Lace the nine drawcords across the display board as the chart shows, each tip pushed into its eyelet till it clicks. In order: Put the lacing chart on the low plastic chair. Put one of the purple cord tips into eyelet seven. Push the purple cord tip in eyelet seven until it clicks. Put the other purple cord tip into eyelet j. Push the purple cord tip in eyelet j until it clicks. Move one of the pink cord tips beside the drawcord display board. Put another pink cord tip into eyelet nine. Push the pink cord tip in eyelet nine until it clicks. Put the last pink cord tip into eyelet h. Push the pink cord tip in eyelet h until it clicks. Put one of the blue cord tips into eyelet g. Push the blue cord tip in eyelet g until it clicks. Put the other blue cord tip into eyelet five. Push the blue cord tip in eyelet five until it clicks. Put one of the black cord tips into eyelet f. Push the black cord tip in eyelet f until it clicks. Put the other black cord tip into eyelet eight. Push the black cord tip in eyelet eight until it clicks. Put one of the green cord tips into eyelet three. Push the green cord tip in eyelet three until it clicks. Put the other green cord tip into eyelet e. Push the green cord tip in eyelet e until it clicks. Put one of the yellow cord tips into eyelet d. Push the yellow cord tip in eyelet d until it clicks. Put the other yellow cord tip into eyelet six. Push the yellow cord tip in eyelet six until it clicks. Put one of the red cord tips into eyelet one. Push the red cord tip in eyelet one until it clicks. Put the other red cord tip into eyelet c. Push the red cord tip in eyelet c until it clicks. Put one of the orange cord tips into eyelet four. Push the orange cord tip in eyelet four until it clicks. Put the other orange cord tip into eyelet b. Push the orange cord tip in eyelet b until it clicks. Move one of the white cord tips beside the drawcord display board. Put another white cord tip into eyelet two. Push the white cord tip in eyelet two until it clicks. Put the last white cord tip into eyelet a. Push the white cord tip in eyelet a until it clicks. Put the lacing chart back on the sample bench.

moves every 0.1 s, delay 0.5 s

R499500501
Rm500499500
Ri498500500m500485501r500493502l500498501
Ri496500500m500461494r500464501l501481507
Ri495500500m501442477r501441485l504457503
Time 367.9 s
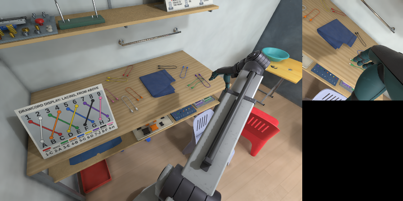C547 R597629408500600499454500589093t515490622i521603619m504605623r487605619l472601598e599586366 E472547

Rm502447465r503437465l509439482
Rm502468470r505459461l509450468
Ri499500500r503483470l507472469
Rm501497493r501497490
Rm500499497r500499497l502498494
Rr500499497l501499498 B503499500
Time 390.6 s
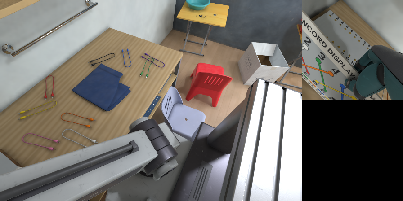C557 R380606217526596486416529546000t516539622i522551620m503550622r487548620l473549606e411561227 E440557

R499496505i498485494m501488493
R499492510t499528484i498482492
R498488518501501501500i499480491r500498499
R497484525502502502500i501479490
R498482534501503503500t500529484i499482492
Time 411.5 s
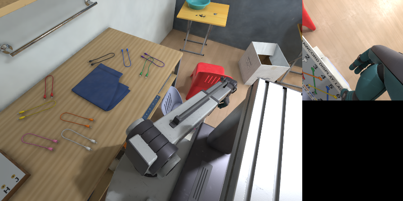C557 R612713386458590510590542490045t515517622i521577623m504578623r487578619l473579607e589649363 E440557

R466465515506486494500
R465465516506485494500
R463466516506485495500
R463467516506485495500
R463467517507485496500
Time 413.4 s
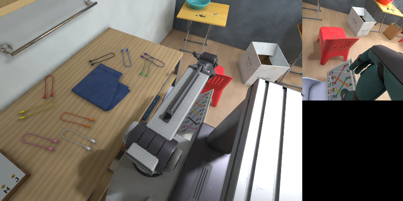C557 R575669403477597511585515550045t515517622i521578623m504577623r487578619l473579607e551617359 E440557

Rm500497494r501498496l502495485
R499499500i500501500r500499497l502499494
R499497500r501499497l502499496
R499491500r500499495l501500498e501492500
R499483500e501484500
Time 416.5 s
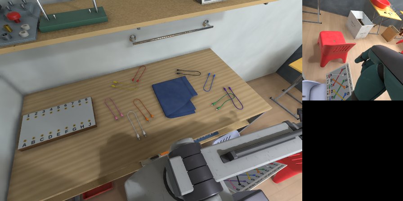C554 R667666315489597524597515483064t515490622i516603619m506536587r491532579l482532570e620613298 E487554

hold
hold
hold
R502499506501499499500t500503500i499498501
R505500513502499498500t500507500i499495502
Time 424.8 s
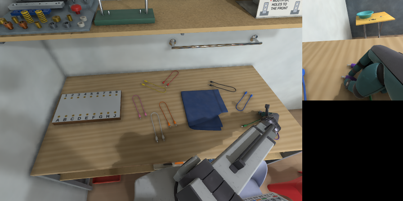C553 R675691366501569572600503496000t516539622i516561622m507532575r492529567l484531559e627650315 E495553

R499475501500497500500
R500466501500494499500
R500457500500491498500
R501451501500488497500
R501448502500486497500t501507498i500495499m500500501r500500499l501500502
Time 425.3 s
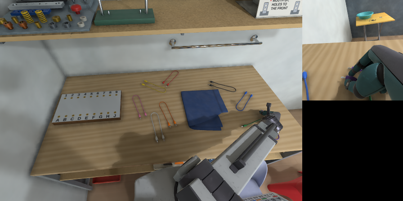C553 R675686366500569572600504496000t516538622i516561622m507533577r492530570l483531562e627646315 E495553

R501447501501484497500i500494499l501500501
R501446501501483497500t502508497m500500499r500500498l501500500
R501446501501484498500t502509497i501493498m500500498r500499496l501500499
R501446502502484498500m500499497l501500498
R501446502502485498500t501508497m500499497r500500496
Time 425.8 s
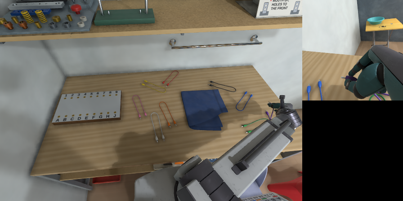C553 R675662366490570571599500514000t516538622i516561622m507533577r492530570l483531562e632627311 E495553

R501446502502486498500i501492498
R501446502502488498500
R500446502502489499500
R500448502501491499500
R500449501501494499500
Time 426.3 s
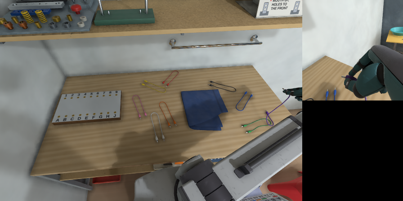C553 R675632366473570566590495543000t517539622i516561622m507533575r492529568l483531560e643604308 E495553

R500454501501496500500
R500462502
R499472502
R499481501
R499489501t500506498i501493499r500500498
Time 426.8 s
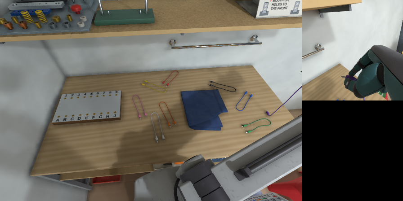C553 R675603366463569562581491558000t517539622i516561622m507533574r492530567l483531559e651580307 E495553

R499496502t500504499i501495499m500500501r500500499l501500502
R499499502m500501503r500500501l500500503
hold
Rt500506498i500496499m500501503r499500502l500500503
hold
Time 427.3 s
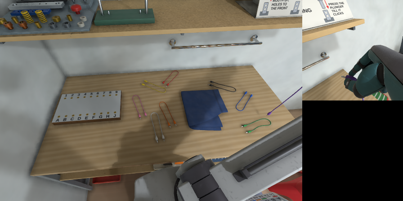C553 R676589366462569562580491559000t517539622i516562622m507532574r492530567l483531559e652568307 E495553

B499501500
B496505500
B491510500
B486515500
B481521500
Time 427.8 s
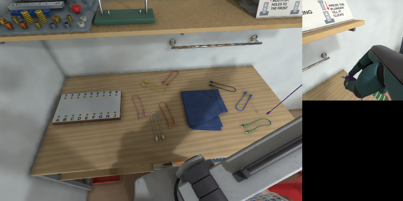C553 R675589366462569562580491559000t517538622i516561622m507533577r492530570l482531562e652568307 E495553

B477526501
B473531501
B469535500
B465538500
B463540500
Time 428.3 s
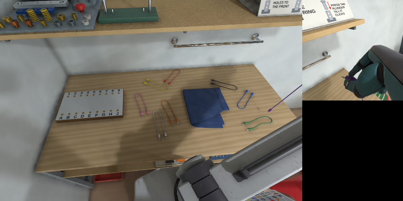C554 R672590363462569562580491559000t517538622i516561622m507534577r492530570l482531562e648569304 E495553

B462543501
B460544501
B459545500
B460545500
B461544501
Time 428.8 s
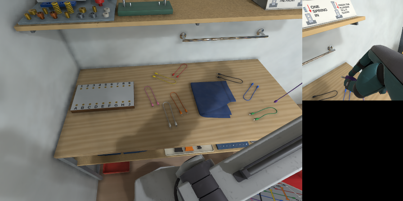C553 R673591364462569562580491559000t517538622i516561622m507534577r492530570l482531562e650570305 E495553

B462542501
B464540500
B466537500
B469534500
B474530500
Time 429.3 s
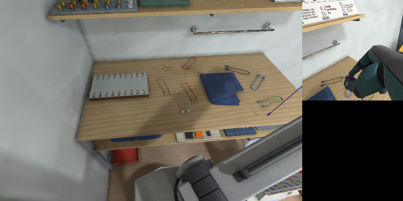C553 R673591363463569562581491558000t517538622i516561622m507534577r492530570l482531562e649571305 E495553

B478525501
B482519501
B487514500
B492509500
hold
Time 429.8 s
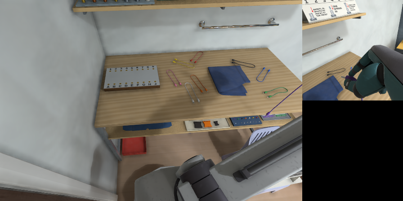C553 R665589367461569562580491560000t517538622i516561622m507534577r492530570l482531562e644568310 E495553

hold
hold
hold
hold
hold
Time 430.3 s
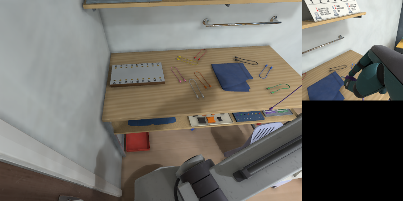C553 R669586372462569562580491559000t517538622i516561622m507534577r492530570l482531562e646566314 E495553

hold
hold
hold
R496500503500499500500
R493500506
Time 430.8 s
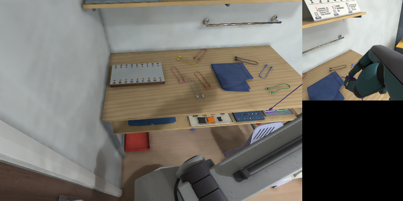C553 R669586372462569562580491559000t517538622i516561622m507534577r492530570l482531562e646566313 E495553

R489500508500498499500
R485499510500497499500
R481499512500496500500
R477500514501495500500
R472500516501495499500
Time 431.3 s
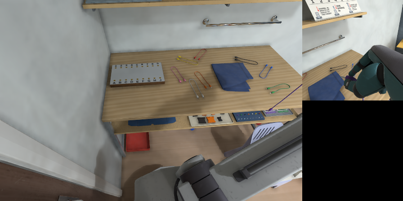C553 R668586373461569561579491560000t517538622i516561622m507534577r492530570l482531562e645566314 E495553

R468500518500495499500
R464500519500495499500
R461500520501495500500
R457500521501495500500
R454500521501495499500
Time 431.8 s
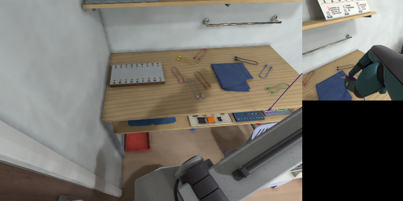C553 R656586380458569559574489566000t517538622i516561622m507534577r492530570l482531562e638567319 E495553

R452499520501495500500t501508497l501500501
R452499519500495500500i500495499r500500499
R452500518500496500500t502509497i501494499m500500499r500500497l501500500
R451500518501496500500m500499498l501500499
R450500517501495500500t501509497m500499497r500500496l501500498
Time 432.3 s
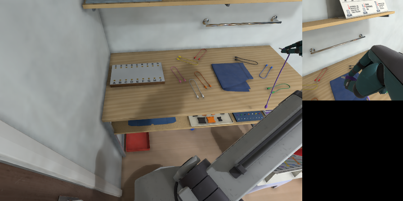C553 R631586391453569555567487573000t517538622i516561622m507534577r492530570l482531562e622568327 E495553

R450500516501495500500i501493499m500499497r500500496
R451500515501496500500
R451500514501495499500
R450500513500495499500
R450500513500496500500
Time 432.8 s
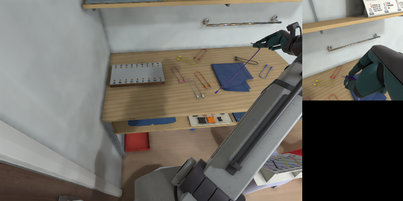C553 R604586400449569552561486578000t518539622i516561622m507533575r492529568l483530560e602569334 E495553

R450501513501496500500
R450501513501495500500
R451500514501495500500
R452499515501495500500
R451500515501496501500
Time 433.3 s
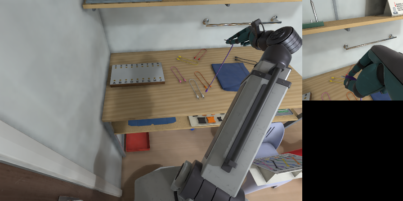C553 R579586406447569549555485582000t517539622i516561622m507532574r492529567l483530560e582569339 E495553

R451500514501496501500
R450500511500495500500
R449500509500495500500
R449500507501495500500
R449500505501495500500
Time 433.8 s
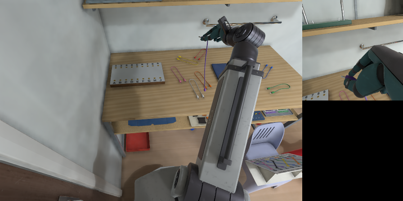C553 R552586413443568545548483586000t517539622i516561622m507532574r492529567l483530560e562570344 E495553

R449501503501495500500
R450501502501495500500
R450500502501495500500
R450500503501495500500
R450500503501495500500
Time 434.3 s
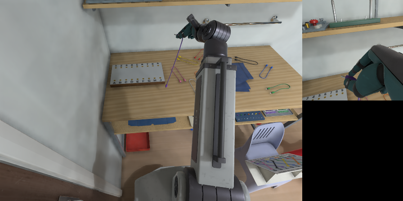C553 R523586417440569541540482590000t517539622i516561622m507532574r492529567l483530560e543570349 E495553

R450500502500495501500
R453500500500496501500
R456500499501496500500
R460499498501496500500
R465500498
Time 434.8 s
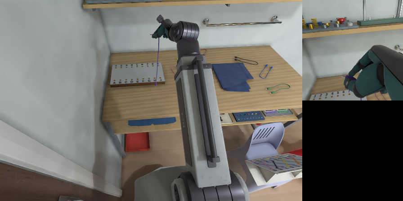C553 R495586418437569537532480593000t517539622i516561622m507532574r492529567l483530560e523571351 E495553

R470500499
R475500499500499501500t499508497i500494499m500500499l501501500
R480500498t499506498i500496499m500500501r500500499l501501501
R484500498m500501503r500500501l501501503
R488500499r500500502
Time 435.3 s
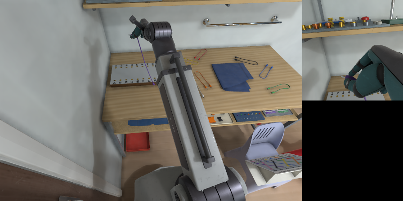C553 R470586416435568533526479594000t517539622i516561622m507532574r492529567l483530560e506571352 E495553

R492500499m500501503l501500503
R497499500
hold
R501500501
hold
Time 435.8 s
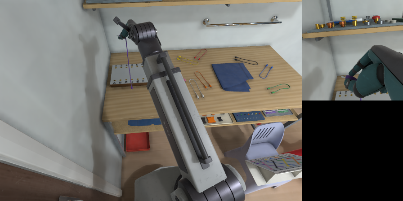C553 R459586415434568533526479594000t517539622i516562622m507533575r492530568l483531561e497571351 E495553

hold
hold
R502500501
R503500501
hold
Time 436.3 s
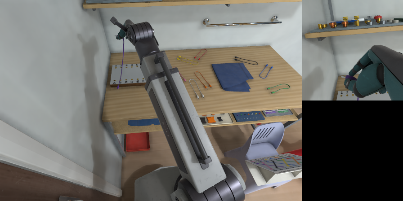C553 R458586415434568533526479594000t517539622i516562622m507534577r492530569l483531562e496571351 E495553

hold
hold
hold
R501507501
R502514502
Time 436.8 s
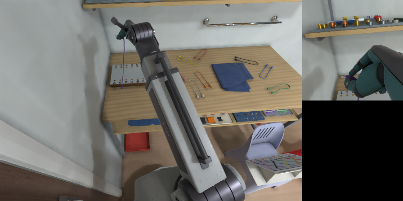C553 R458586415434568533526479594000t517539622i516562622m507534577r492530569l483531562e497571351 E495553

R504522502
R508529503
R520532507
R532531511
R541526513
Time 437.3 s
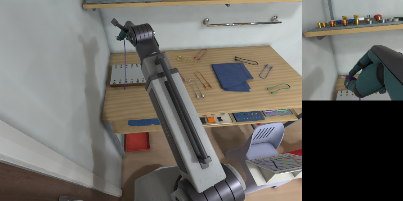C553 R458589415434568533526479594000t517539622i516562622m507534577r492530569l483531562e497573351 E495553

R545522514t501506498i501494499m500500501r499500500l500500502
R547520515i501493499r499500499l500500501
R547521515499501499500t501507497i501492498m500500499r499500498l501500500
R545523515t501508496m500499498r500500496l501500499
R544525514m500499497l501500498
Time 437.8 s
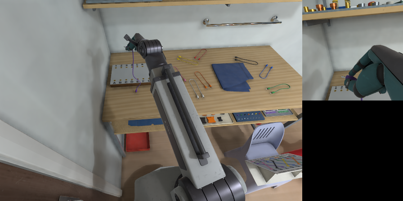C553 R471605419434567533525479594000t517539622i516562622m507534577r492530569l483531562e507586353 E495553

R544527514m500499497r500500496
R543527514t500508497l501500499
R542528514
R541529513
R541531513
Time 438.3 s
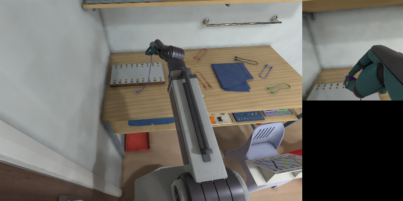C553 R495618426434568532526480595000t517540622i516561622m507533575r492530568l483531561e527596359 E495553

R540532513
R536535512
R528538510
R506540505
R483541500
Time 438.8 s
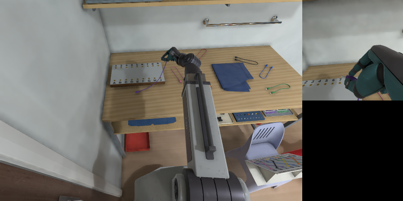C553 R518633433434568532525480595000t517540621i516561622m507533573r492530566l483530559e545609366 E495553

R468537497499500500500
R462533497
R464532497
R471532498499501499500t501507498
R481530499t501508498
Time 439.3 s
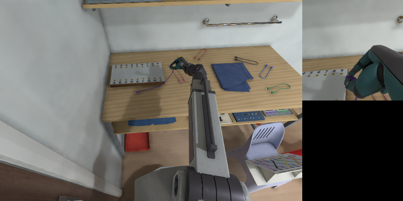C553 R525654437434568532525480595000t517540621i516561622m507533573r492530566l483530559e551626369 E495553

R490526499t501505499i501495499m500500501r500500499
R496519500m500500502r500500501l501501502
R500512501t500505498m500501503l501501503
R501506501m500501503r499500502
Rl501500503
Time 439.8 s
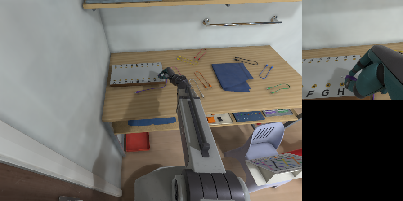C553 R509672435434568532526481595000t517539622i516561622m507533573r492530566l483530559e537640368 E495553

R501500500
hold
hold
hold
hold
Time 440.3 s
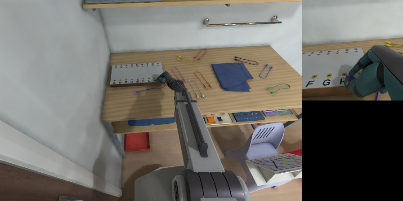C553 R508678435434568532526481595000t517539622i516562622m507534577r492530569l483531562e536645369 E495553

R500500500
hold
R500500501
R500500501
hold
R499502500500499501500
R496506498500498501500
R495509498
R497508499
R500507501
R501506502i500496499m500500502r500500501
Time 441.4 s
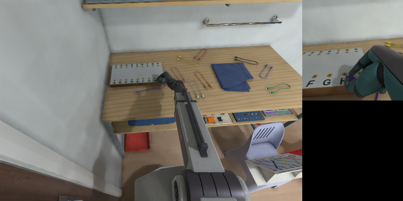C553 R507678435434568532526481595000t517539622i516562622m507534577r492530570l483531562e536645368 E495553

R501506502
Rt498503499l501501502
hold
hold
R500502501t498507498i501490498r500500499
